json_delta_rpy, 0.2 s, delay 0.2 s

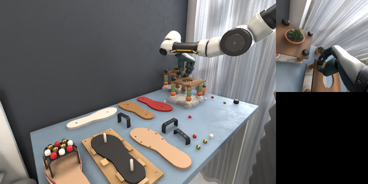R 497 -450 148, 0 0 -100, -58 -81 0, 17, tips 15 30 124, 24 63 125, 6 62 124, -10 43 56, -22 42 51. Base. Camera 234 409 346, 55 -77 -33, -82 -57 -4

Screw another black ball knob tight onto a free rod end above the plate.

{"arm": {"position": {"x": 0.4, "y": 0.4, "z": 0.3}, "rotation": {"roll": 0.0, "pitch": 0.1, "yaw": 18.7}, "grip": 0.26, "thumb": {"thumb_x": -0.1, "thumb_y": -2.7, "thumb_z": 0.2}, "index": {"index_x": 0.8, "index_y": 3.4, "index_z": 0.4}, "middle": {"middle_x": 0.0, "middle_y": 3.3, "middle_z": 0.3}}}
